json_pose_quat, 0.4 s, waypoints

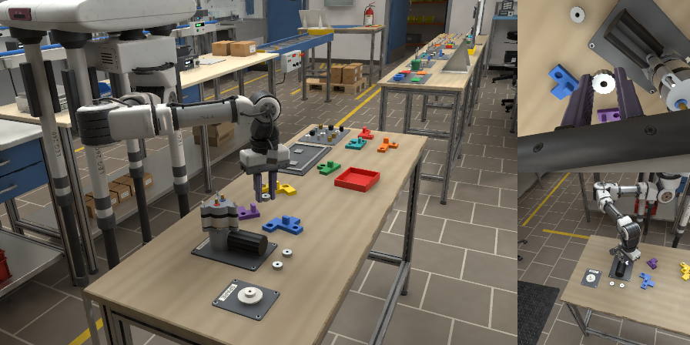R 674 -28 152, -2 -1 -100, -44 -90 2, 25. Base. Camera 1315 -788 628, -60 70 -39, 76 64 -4
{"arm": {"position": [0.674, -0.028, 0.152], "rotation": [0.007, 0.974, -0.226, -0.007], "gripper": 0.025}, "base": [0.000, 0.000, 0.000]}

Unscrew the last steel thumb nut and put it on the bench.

{"arm": {"position": [0.731, 0.023, 0.069], "rotation": [0.007, 0.860, -0.510, -0.003], "gripper": 0.020}}
